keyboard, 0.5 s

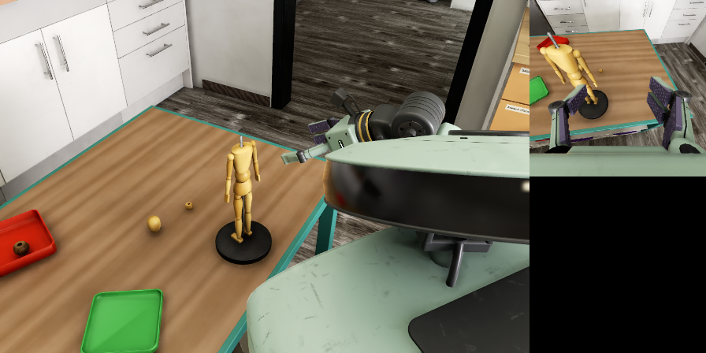R 81 501 735, -68 55 49, 59 0 81, 96. Base. Camera 741, 1 62 78, 100 -1 0

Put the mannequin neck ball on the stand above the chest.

B 66 -86 6.8
